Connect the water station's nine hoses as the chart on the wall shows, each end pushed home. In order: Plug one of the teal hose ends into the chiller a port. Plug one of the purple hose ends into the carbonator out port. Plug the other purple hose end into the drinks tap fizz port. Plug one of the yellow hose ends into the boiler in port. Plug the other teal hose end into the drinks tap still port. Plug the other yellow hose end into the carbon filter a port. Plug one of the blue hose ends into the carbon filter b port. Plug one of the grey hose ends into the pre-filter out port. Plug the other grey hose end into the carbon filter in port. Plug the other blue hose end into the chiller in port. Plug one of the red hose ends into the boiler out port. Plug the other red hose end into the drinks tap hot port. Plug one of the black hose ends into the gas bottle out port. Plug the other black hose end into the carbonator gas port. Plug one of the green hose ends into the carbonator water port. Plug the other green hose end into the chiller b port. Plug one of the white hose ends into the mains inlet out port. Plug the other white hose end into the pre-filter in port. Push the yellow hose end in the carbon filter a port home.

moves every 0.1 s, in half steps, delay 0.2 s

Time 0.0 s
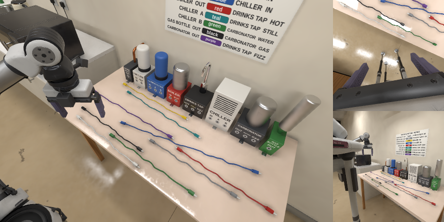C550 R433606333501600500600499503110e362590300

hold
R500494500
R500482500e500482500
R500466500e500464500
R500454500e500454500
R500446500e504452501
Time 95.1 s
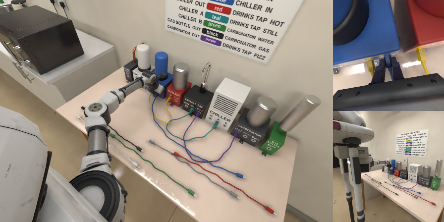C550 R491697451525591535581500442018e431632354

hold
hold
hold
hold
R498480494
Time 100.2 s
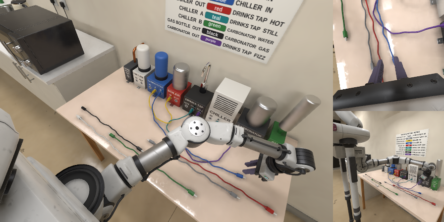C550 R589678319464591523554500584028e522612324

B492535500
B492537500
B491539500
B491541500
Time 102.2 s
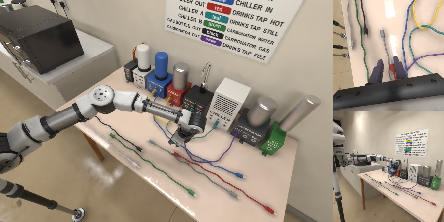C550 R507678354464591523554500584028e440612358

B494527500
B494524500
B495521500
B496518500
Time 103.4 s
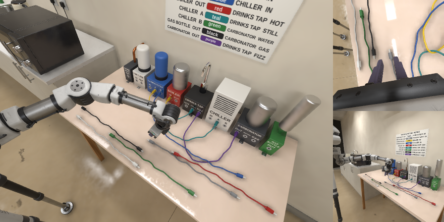C550 R484678363464591523554500584028e418612368

R498518501
R496536501
R493556504
R493566506
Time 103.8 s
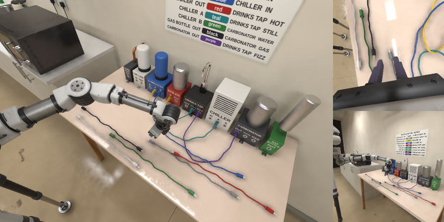C550 R484679363464591523554500584028e418613368

R493558504
R496540501e497516503
R498520501e500504500
hold
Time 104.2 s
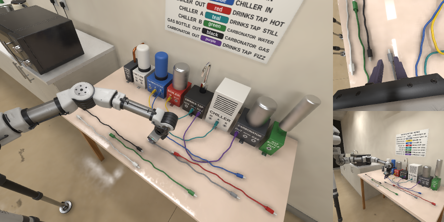C550 R483691364464590523554500584028e417620369

hold
hold
R498518507
R495538512
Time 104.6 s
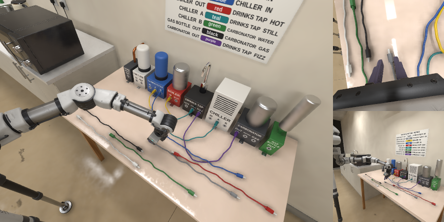C550 R482694364464591523554500584028e417620369

R495550512
R498548507
R499538502
R500524500
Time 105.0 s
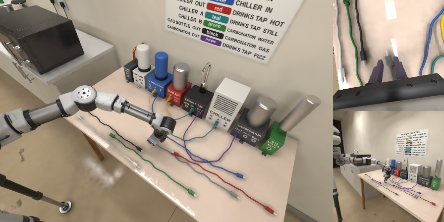C550 R481702366464591523554500584028e417624370

R500512500
hold
hold
R500500500
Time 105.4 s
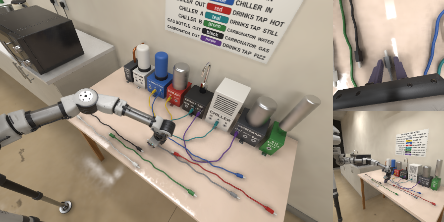C550 R481707366464591523554500584028e417628369

R500500500500498500472
hold
hold
hold
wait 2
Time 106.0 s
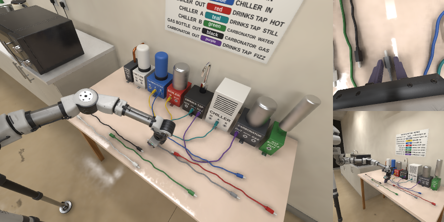C550 R481707366464591522553500585028e417628369

hold
hold
R501482502500502500500e497482503
R498460507500504500500e494466510
R493436519502508499500
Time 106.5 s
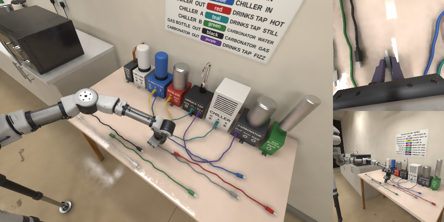C550 R481707366464591522553500585018e417628369

R488422532500514500500
R482412555500524500500
R475412575500534500500
R467424594500542500500e436440555
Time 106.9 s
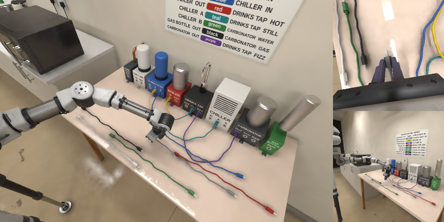C550 R480694370466591525558500581018e414619373

R462440605500548500500e428442555
R460458614502552499500e421454554
R461472618502554499500e415466552
R460482619500556500500
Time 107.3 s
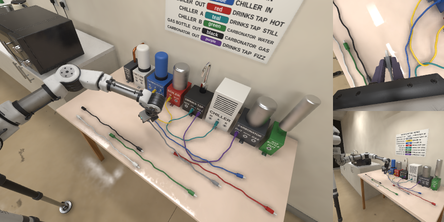C550 R474678389475591533580500560018e401607385

R460490619501556502500
R460498619502556499500e411494540
R460506619502556499500e414500536
R460512619502556499500e415508531
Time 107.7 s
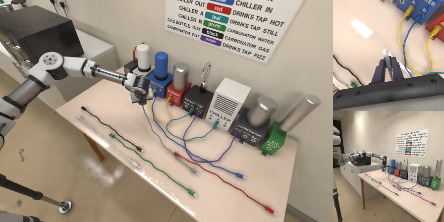C550 R465674414490591540597500523018e383602395

R459520617500556500500e420520528
R460530614500554500500e432534525
R463540609502550499500e443544519
R466552604502546499500e459554515
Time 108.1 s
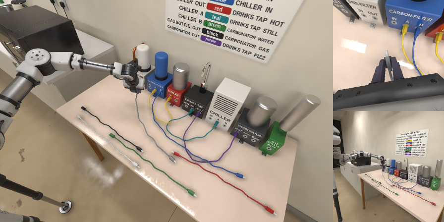C550 R456677439507591540598500482018e365604402

R472562597502540499500e476560511
R485562581502530499500e500560506
R496556563502520501500e521550501
R508540544
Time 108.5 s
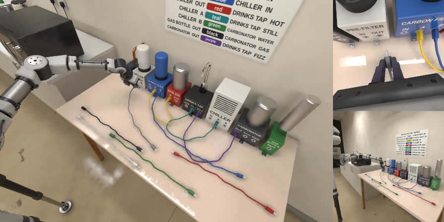C550 R449687461521591535587499450018e356615406

R512522528500504500500
R509508512
hold
hold
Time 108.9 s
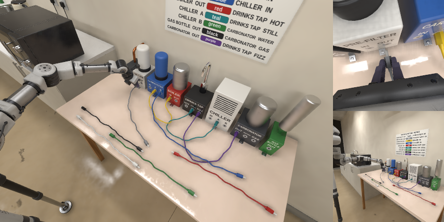C550 R450696472524591533581500442018e361623405

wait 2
R502500499
hold
R502500499
hold
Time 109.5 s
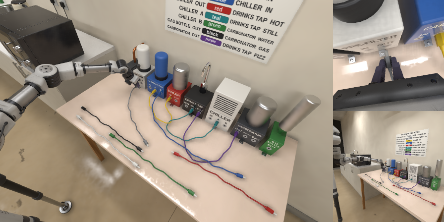C550 R450697472524591533581500442018e361624405

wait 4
R502500499
R506500500
R509502502
R507502502
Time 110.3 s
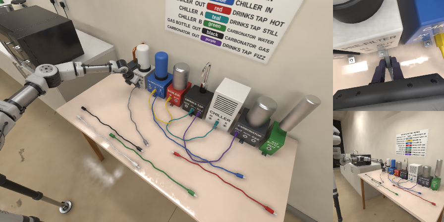C550 R451697472524591533581500442018e362624405

R505500505
R506498507
R506500509
R507500511
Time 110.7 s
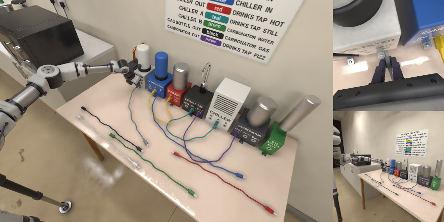C550 R452697473524591533581500442018e364625405

R507500511
R506500509
R509498510
R509500512
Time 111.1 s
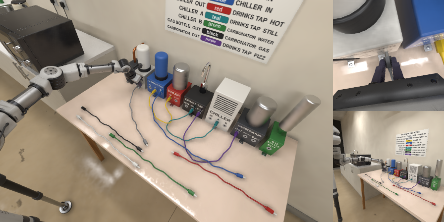C550 R453697475524591533581500442018e367626404

R509500512
R509500512
R512500515
R515500517
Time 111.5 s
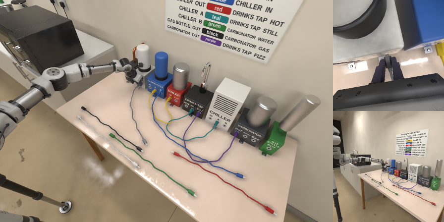C550 R454697476523592532581500442018e370627403

R512500515503500497500
hold
R506500507
R505500503
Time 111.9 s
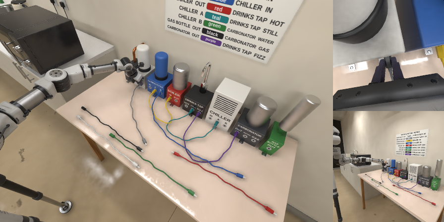C550 R455697477523592532582500442018e373628402

R502500499
R499500498
R499500496
hold
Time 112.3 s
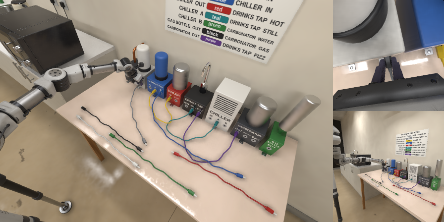C550 R455697477523592533582500442018e371628403

hold
hold
R501498498500500500510
R502500499
hold
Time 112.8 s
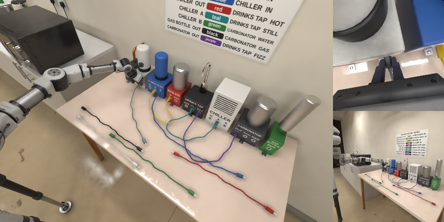C550 R455697477524591534582500442018e370627403

hold
hold
hold
hold
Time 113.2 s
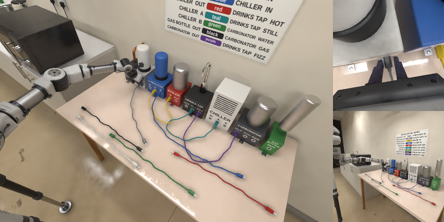C550 R455697477524591534582500442028e371628403

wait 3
R497482495
R496462486500504500500e479470508
R499446465500516500500e463458510
R505446441500530500500
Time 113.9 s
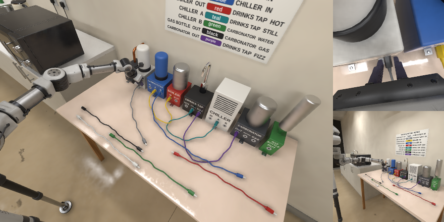C550 R455696476524591533582500442028e370627403

R512458420500544500500
R519470408500554500500
R520484399501558502500e460490505
R520492397501558502500e470498504
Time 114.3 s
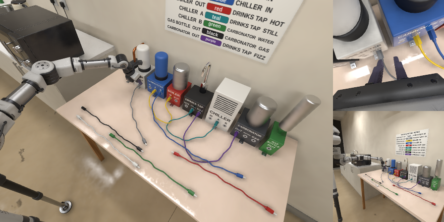C550 R456685465531591528568500427028e360619405

R520498397500558500500e476502502
R519500400500558500500
R518504398500560500500
R518504398498560501500
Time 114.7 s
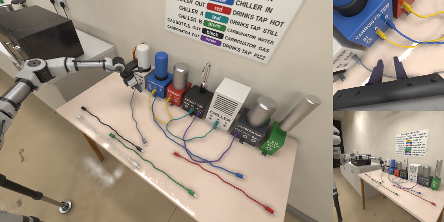C550 R460683444539591514533500405028e352618406

R517508396498558501500e506518500
R517508396500558500500e510514499
R515510394500558500500e518516499
R515512394500556500500e524520498
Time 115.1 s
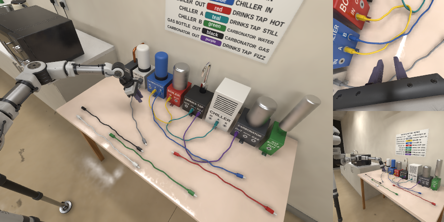C550 R464683422541591496489500401028e351622407

R515512394500556500500e528518497
R514514393500558500500e536518494
R515518388498558501500e545522492
R515520388498556501500e547522489
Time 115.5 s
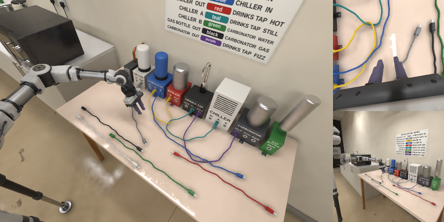C550 R467685399536591479449500414028e356625406

R514526397500548500500e544522488
R511528412500538500500e544516488
R509526433500526500500
R507520457500514500500
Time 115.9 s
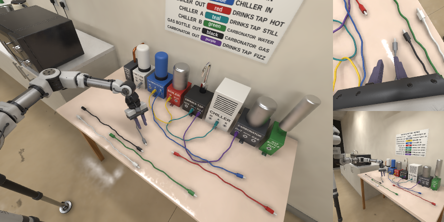C550 R470690376525591466419500441028e366629404

R503510479500506500500
hold
hold
hold
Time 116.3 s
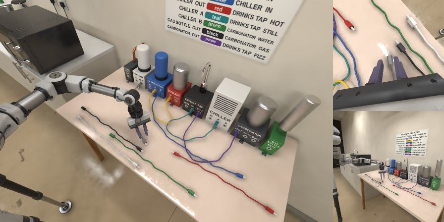C550 R471694366520591463412500452028e371632402

hold
R500518500
R500538500500502500500
R499550498
R500548500
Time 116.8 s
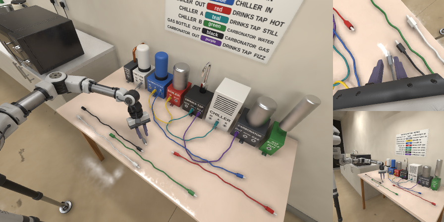C550 R471695366520591463412500452028e371633402

R500538500e503514497
R500526500
R500512500
hold
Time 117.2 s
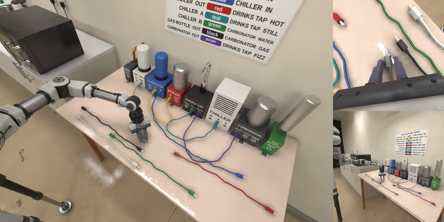C550 R471705365519591463412500453028e372638401

hold
R500500500500500500472
hold
hold
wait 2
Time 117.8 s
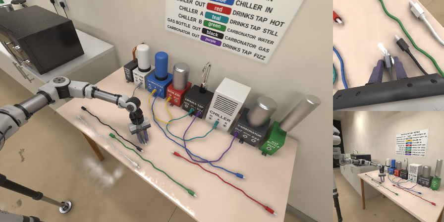C550 R471707365520591463412500453028e372638401

hold
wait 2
R501484502
R499464504500496500500
R500440515500490500500
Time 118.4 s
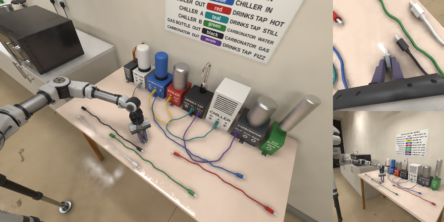C550 R471707365520591463412500453018e372638401

R499426527500482500500e482456511
R498418548498468501500e468448513
R497418567498456499500e460450515
R497432580500448500500
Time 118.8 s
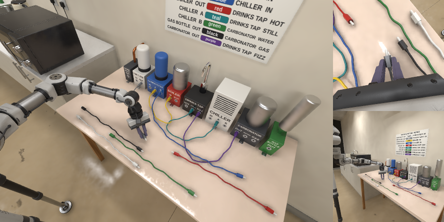C550 R471695369522591465415500447018e369633403

R497452580500444500500
R497464582500444500500
R495476582500444500500e468472504
R494484585500442500500e474470503
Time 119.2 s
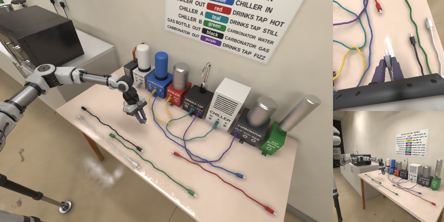C550 R471681385534591475440500420018e361623405

R494492585499442498500e478472502
R494498585500444500500e484480500
R494500585500444500500e494482500
R492504585500444500500e498482499
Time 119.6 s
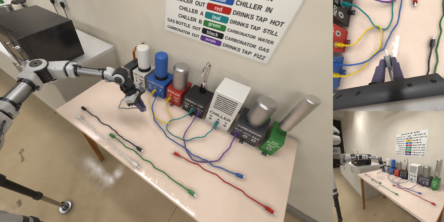C550 R469677402542591491479500402018e355617406

R490506586500444500500e499484498
R490512586500442500500e508490498
R490516588500442500500e516496498
R489524588500444500500e520498497
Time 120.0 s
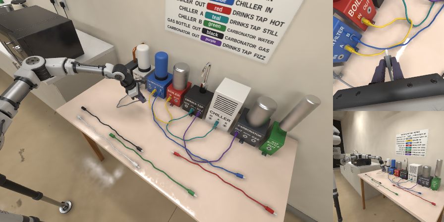C550 R468678421541591508521500402018e354614406

R489530588500444500500
R489544590502446499500
R490554588502450499500
R496556576500462500500
